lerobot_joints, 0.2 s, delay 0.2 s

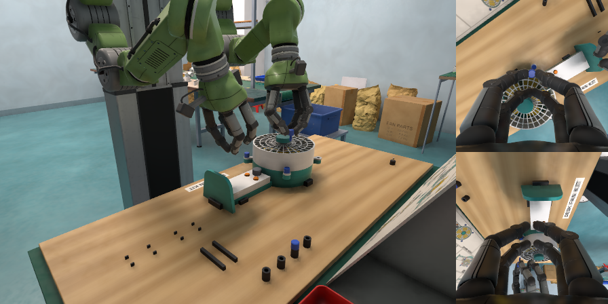R joints -1 -17 55 79 141 150 -51, 452 -99 155, 0 36 -93, -100 0 0, 3, tips 18 -10 146, 18 10 147, -18 10 146, -18 -10 146. L joints -20 -29 72 69 143 120 -143, 474 41 157, 23 -15 -96, -55 -84 0, 6, tips 19 11 146, 18 -12 146, -18 -4 145, -18 5 145. Torso joints 775. Base. Camera 853 -475 351, -70 61 -37, 67 75 -2
{"right_j1.pos": -1.3, "right_j2.pos": -17.4, "right_j3.pos": 54.7, "right_j4.pos": 78.6, "right_j5.pos": 141.1, "right_j6.pos": 150.2, "right_j7.pos": -51.2, "right_grip.pos": 3, "right_thumb_x.pos": 18.0, "right_thumb_y.pos": -9.7, "right_thumb_z.pos": 146.0, "right_index_x.pos": 18.4, "right_index_y.pos": 9.7, "right_index_z.pos": 146.5, "right_middle_x.pos": -18.4, "right_middle_y.pos": 9.6, "right_middle_z.pos": 146.4, "right_ring_x.pos": -18.4, "right_ring_y.pos": -10.0, "right_ring_z.pos": 146.3, "left_j1.pos": -19.7, "left_j2.pos": -28.8, "left_j3.pos": 71.9, "left_j4.pos": 69.5, "left_j5.pos": 142.7, "left_j6.pos": 119.9, "left_j7.pos": -143.4, "left_grip.pos": 5, "left_thumb_x.pos": 18.6, "left_thumb_y.pos": 10.5, "left_thumb_z.pos": 145.8, "left_index_x.pos": 18.4, "left_index_y.pos": -11.9, "left_index_z.pos": 145.6, "left_middle_x.pos": -18.4, "left_middle_y.pos": -3.9, "left_middle_z.pos": 145.4, "left_ring_x.pos": -18.4, "left_ring_y.pos": 5.4, "left_ring_z.pos": 145.3, "t1.pos": 774.9, "forward.pos": 0.0, "left.pos": 0.0, "turn_left.pos": 0.0}

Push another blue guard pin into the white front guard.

{"right_j1.pos": -17.7, "right_j2.pos": -12.2, "right_j3.pos": 46.0, "right_j4.pos": 84.1, "right_j5.pos": 149.7, "right_j6.pos": 140.3, "right_j7.pos": -27.2, "right_grip.pos": 3, "right_thumb_x.pos": 18.0, "right_thumb_y.pos": -9.8, "right_thumb_z.pos": 146.1, "right_index_x.pos": 18.4, "right_index_y.pos": 10.0, "right_index_z.pos": 146.7, "right_middle_x.pos": -18.4, "right_middle_y.pos": 9.8, "right_middle_z.pos": 146.5, "right_ring_x.pos": -18.4, "right_ring_y.pos": -10.2, "right_ring_z.pos": 146.4, "left_j1.pos": -9.8, "left_j2.pos": -53.3, "left_j3.pos": 74.3, "left_j4.pos": 91.2, "left_j5.pos": 144.0, "left_j6.pos": 121.2, "left_j7.pos": -152.7, "left_grip.pos": 0, "left_thumb_x.pos": 18.6, "left_thumb_y.pos": -16.0, "left_thumb_z.pos": 130.3, "left_index_x.pos": 18.4, "left_index_y.pos": 25.5, "left_index_z.pos": 121.1, "left_middle_x.pos": -18.4, "left_middle_y.pos": 31.7, "left_middle_z.pos": 118.6, "left_ring_x.pos": -18.4, "left_ring_y.pos": -30.3, "left_ring_z.pos": 119.5, "t1.pos": 774.0, "forward.pos": 0.1, "left.pos": 0.1, "turn_left.pos": 0.0}
